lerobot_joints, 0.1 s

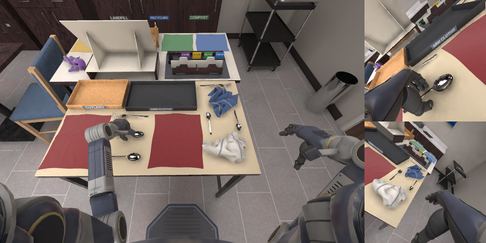R joints 98 16 -50 131 41 -108 -22, 319 -358 222, 0 0 -100, 100 0 0, 96, tips 15 -12 123, 21 106 124, 4 106 125, -13 107 122, -28 104 102. L joints 6 5 11 90 10 -59 -19, 489 277 15, 0 0 -100, -100 -1 0, 31, tips 15 -24 125, 21 -70 125, 4 -70 125, -12 -71 122, -28 -73 109. Torso joints 707. Base. Head 0 56. Camera 103 -1 706, 56 0 -83, 0 -100 0
{"right_j1.pos": 98.3, "right_j2.pos": 16.5, "right_j3.pos": -49.7, "right_j4.pos": 131.4, "right_j5.pos": 40.7, "right_j6.pos": -107.5, "right_j7.pos": -22.0, "right_grip.pos": 100, "right_thumb_x.pos": 14.9, "right_thumb_y.pos": -12.0, "right_thumb_z.pos": 123.1, "right_index_x.pos": 21.1, "right_index_y.pos": 105.6, "right_index_z.pos": 124.2, "right_middle_x.pos": 3.9, "right_middle_y.pos": 106.3, "right_middle_z.pos": 125.3, "right_ring_x.pos": -12.5, "right_ring_y.pos": 106.7, "right_ring_z.pos": 121.6, "right_little_x.pos": -28.2, "right_little_y.pos": 104.3, "right_little_z.pos": 102.2, "left_j1.pos": 5.6, "left_j2.pos": 5.3, "left_j3.pos": 10.8, "left_j4.pos": 89.7, "left_j5.pos": 10.2, "left_j6.pos": -59.3, "left_j7.pos": -18.6, "left_grip.pos": 33, "left_thumb_x.pos": 15.1, "left_thumb_y.pos": -23.5, "left_thumb_z.pos": 124.6, "left_index_x.pos": 20.8, "left_index_y.pos": -69.5, "left_index_z.pos": 125.5, "left_middle_x.pos": 4.3, "left_middle_y.pos": -70.0, "left_middle_z.pos": 125.3, "left_ring_x.pos": -12.2, "left_ring_y.pos": -70.8, "left_ring_z.pos": 121.5, "left_little_x.pos": -27.8, "left_little_y.pos": -72.6, "left_little_z.pos": 109.3, "t1.pos": 707.0, "forward.pos": 0.0, "left.pos": 0.0, "turn_left.pos": 0.0, "pan.pos": 0.0, "tilt.pos": 56.1}

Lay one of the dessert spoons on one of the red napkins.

{"right_j1.pos": 98.2, "right_j2.pos": 16.5, "right_j3.pos": -49.7, "right_j4.pos": 131.4, "right_j5.pos": 40.7, "right_j6.pos": -107.5, "right_j7.pos": -21.9, "right_grip.pos": 100, "right_thumb_x.pos": 14.9, "right_thumb_y.pos": -12.0, "right_thumb_z.pos": 123.1, "right_index_x.pos": 21.1, "right_index_y.pos": 105.6, "right_index_z.pos": 124.3, "right_middle_x.pos": 3.9, "right_middle_y.pos": 106.3, "right_middle_z.pos": 125.3, "right_ring_x.pos": -12.6, "right_ring_y.pos": 106.7, "right_ring_z.pos": 121.6, "right_little_x.pos": -28.2, "right_little_y.pos": 104.3, "right_little_z.pos": 102.2, "left_j1.pos": 5.7, "left_j2.pos": 5.3, "left_j3.pos": 10.9, "left_j4.pos": 89.9, "left_j5.pos": 10.3, "left_j6.pos": -59.6, "left_j7.pos": -18.7, "left_grip.pos": 28, "left_thumb_x.pos": 15.1, "left_thumb_y.pos": -26.5, "left_thumb_z.pos": 124.6, "left_index_x.pos": 20.8, "left_index_y.pos": -67.5, "left_index_z.pos": 125.5, "left_middle_x.pos": 4.3, "left_middle_y.pos": -69.0, "left_middle_z.pos": 125.3, "left_ring_x.pos": -12.2, "left_ring_y.pos": -67.8, "left_ring_z.pos": 121.5, "left_little_x.pos": -27.8, "left_little_y.pos": -69.6, "left_little_z.pos": 109.3, "t1.pos": 706.9, "forward.pos": -0.2, "left.pos": 0.2, "turn_left.pos": 0.0, "pan.pos": -0.1, "tilt.pos": 56.1}
